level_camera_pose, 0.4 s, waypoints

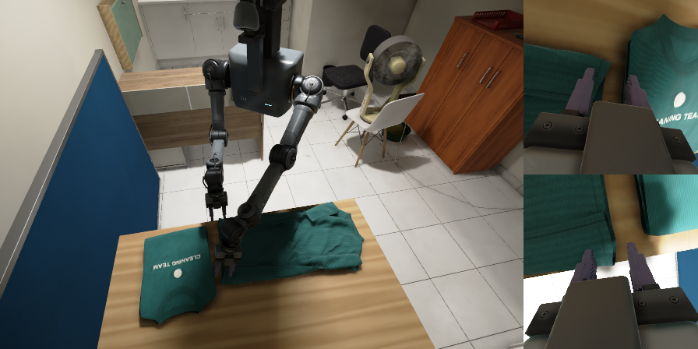R -191 994 625, 1 94 -34, -98 -6 -19, 45. L -142 992 373, -22 89 -40, -95 -29 -13, 45. Base. Camera 1838, 1 75 67, 100 -1 0
R452749406501594466402494481045 L465748343478589460405471487045 B500500500

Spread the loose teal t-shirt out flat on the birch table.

R439725423492587451403482485051 L462713359469577444409459494051
